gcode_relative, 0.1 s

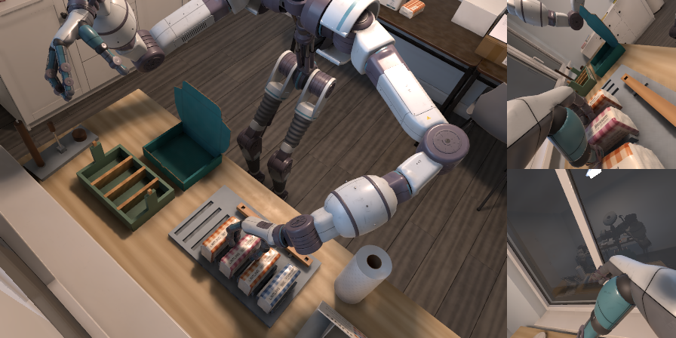R 820 -56 589, 9 82 -56, 99 -3 13, 119, tips 21 -14 152, 30 130 154, 6 130 155. L 704 360 108, 35 -10 -93, -2 99 -11, 55, tips 21 -20 153, 33 -96 155, 9 -96 155. Camera 1156 614 1230, -51 -31 -81, -64 76 11

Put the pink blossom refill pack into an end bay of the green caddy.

T2 G91 G1 X0.8 Y-0.4 Z-4.7 A0.0 B0.0 C0.0 S55.2
